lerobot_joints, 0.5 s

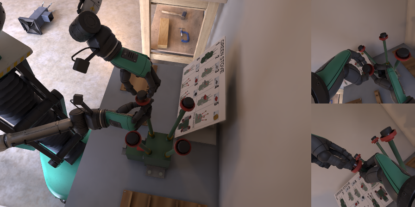R joints 17 1 -59 75 74 22 23, 454 223 343, 29 96 -2, 94 -28 17, 0, tips 16 46 122, 25 53 126, 5 42 119, -10 43 56, -22 42 51. L joints 100 65 -115 133 35 -77 110, 436 214 402, 18 -8 -98, -88 -45 -13, 30, tips 16 -25 123, 24 -70 125, 7 -70 124, -10 -43 56, -22 -42 51. Torso joints 448. Base. Camera 633 -29 883, -26 42 -87, 84 55 2
{"right_j1.pos": 17.4, "right_j2.pos": 0.9, "right_j3.pos": -58.6, "right_j4.pos": 75.0, "right_j5.pos": 74.1, "right_j6.pos": 22.0, "right_j7.pos": 22.9, "right_grip.pos": 0, "right_thumb_x.pos": 16.3, "right_thumb_y.pos": 45.9, "right_thumb_z.pos": 121.7, "right_index_x.pos": 25.3, "right_index_y.pos": 52.7, "right_index_z.pos": 126.4, "right_middle_x.pos": 4.9, "right_middle_y.pos": 41.8, "right_middle_z.pos": 118.6, "right_ring_x.pos": -10.1, "right_ring_y.pos": 43.0, "right_ring_z.pos": 55.8, "right_little_x.pos": -21.8, "right_little_y.pos": 41.8, "right_little_z.pos": 50.7, "left_j1.pos": 99.8, "left_j2.pos": 65.2, "left_j3.pos": -115.2, "left_j4.pos": 133.5, "left_j5.pos": 34.8, "left_j6.pos": -76.8, "left_j7.pos": 109.9, "left_grip.pos": 31, "left_thumb_x.pos": 16.3, "left_thumb_y.pos": -25.1, "left_thumb_z.pos": 123.3, "left_index_x.pos": 24.3, "left_index_y.pos": -69.7, "left_index_z.pos": 124.9, "left_middle_x.pos": 6.9, "left_middle_y.pos": -69.9, "left_middle_z.pos": 124.4, "left_ring_x.pos": -10.0, "left_ring_y.pos": -43.1, "left_ring_z.pos": 55.7, "left_little_x.pos": -21.8, "left_little_y.pos": -41.6, "left_little_z.pos": 50.8, "t1.pos": 447.9, "forward.pos": 0.0, "left.pos": 0.0, "turn_left.pos": 0.0}

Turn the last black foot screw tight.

{"right_j1.pos": 16.7, "right_j2.pos": 2.4, "right_j3.pos": -58.3, "right_j4.pos": 76.9, "right_j5.pos": 74.1, "right_j6.pos": 22.1, "right_j7.pos": 22.7, "right_grip.pos": 0, "right_thumb_x.pos": 20.8, "right_thumb_y.pos": 79.5, "right_thumb_z.pos": 100.3, "right_index_x.pos": 16.3, "right_index_y.pos": 27.5, "right_index_z.pos": 114.3, "right_middle_x.pos": 5.0, "right_middle_y.pos": 35.9, "right_middle_z.pos": 113.8, "right_ring_x.pos": -10.2, "right_ring_y.pos": 43.7, "right_ring_z.pos": 55.2, "right_little_x.pos": -21.4, "right_little_y.pos": 41.8, "right_little_z.pos": 50.7, "left_j1.pos": 92.3, "left_j2.pos": 44.9, "left_j3.pos": -101.5, "left_j4.pos": 114.3, "left_j5.pos": 65.9, "left_j6.pos": -107.9, "left_j7.pos": 159.4, "left_grip.pos": 32, "left_thumb_x.pos": 15.3, "left_thumb_y.pos": -23.5, "left_thumb_z.pos": 124.3, "left_index_x.pos": 24.2, "left_index_y.pos": -69.1, "left_index_z.pos": 125.7, "left_middle_x.pos": 7.0, "left_middle_y.pos": -70.0, "left_middle_z.pos": 124.2, "left_ring_x.pos": -9.8, "left_ring_y.pos": -40.6, "left_ring_z.pos": 60.4, "left_little_x.pos": -20.8, "left_little_y.pos": -39.4, "left_little_z.pos": 56.0, "t1.pos": 446.6, "forward.pos": 0.0, "left.pos": 0.0, "turn_left.pos": 0.0}
